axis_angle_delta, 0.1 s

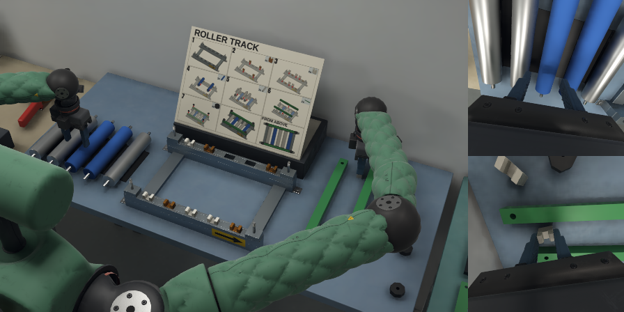R 927 -455 36, 0 0 -100, -98 -21 0, 29. L 622 345 87, 0 0 -100, 1 -100 0, 57. Base. Camera -390 -682 1322, 65 32 -69, 43 -90 -1

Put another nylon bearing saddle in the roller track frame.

right position: -0.2 0.1 0.7; gripper: 0.0
left position: 0.0 0.0 0.0
base: 0.0 0.0 0.0
